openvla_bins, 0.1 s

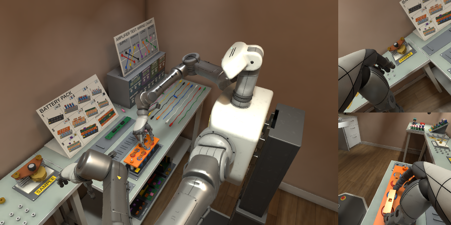R -108 161 1285, 34 87 36, -52 49 -70, 36, tips 12 13 134, 17 83 135, 7 48 69, -11 45 62. L -315 265 874, -6 78 62, 89 33 -33, 104, tips 9 10 133, 25 -112 135, 7 -113 135, -11 -113 131. Base. Camera 1013, 5 -78 -62

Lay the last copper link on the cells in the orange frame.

128 128 128 128 128 128 52 128 127 128 128 129 128 128 128 128 128 128 128 128 128 128 128 128 128 255 128 128 128 128 128 128 128 128 128 128 128 128 128 128 128
